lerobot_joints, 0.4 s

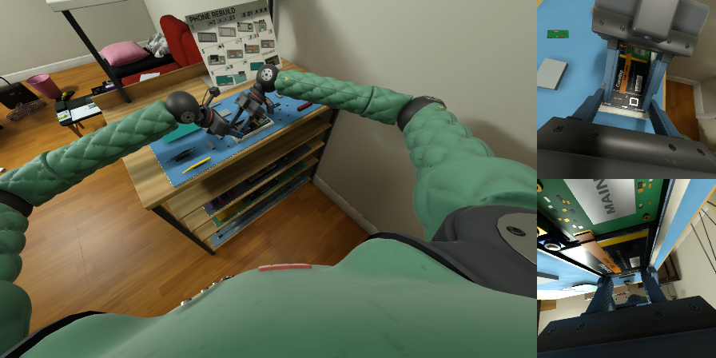R joints 67 43 -74 105 -63 66 -63, 688 -27 42, -32 70 -64, -91 -41 0, 48. L joints 62 42 -70 121 65 -58 10, 684 -19 39, 28 -62 -73, -91 -41 0, 75. Torso joints 579. Base. Camera 129 -18 506, 54 -13 -83, -24 -97 0
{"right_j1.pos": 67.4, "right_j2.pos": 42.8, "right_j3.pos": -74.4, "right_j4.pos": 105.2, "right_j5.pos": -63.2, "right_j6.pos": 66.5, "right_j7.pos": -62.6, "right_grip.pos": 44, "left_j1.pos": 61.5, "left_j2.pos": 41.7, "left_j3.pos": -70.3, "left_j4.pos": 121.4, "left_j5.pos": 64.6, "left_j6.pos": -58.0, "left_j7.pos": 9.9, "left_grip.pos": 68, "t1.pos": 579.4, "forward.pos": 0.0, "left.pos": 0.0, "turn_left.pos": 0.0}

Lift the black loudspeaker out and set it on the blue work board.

{"right_j1.pos": 67.5, "right_j2.pos": 42.9, "right_j3.pos": -74.2, "right_j4.pos": 105.3, "right_j5.pos": -63.0, "right_j6.pos": 66.6, "right_j7.pos": -62.4, "right_grip.pos": 32, "left_j1.pos": 61.5, "left_j2.pos": 41.5, "left_j3.pos": -70.8, "left_j4.pos": 121.1, "left_j5.pos": 64.4, "left_j6.pos": -58.5, "left_j7.pos": 9.8, "left_grip.pos": 63, "t1.pos": 578.8, "forward.pos": 0.1, "left.pos": 0.0, "turn_left.pos": 0.0}
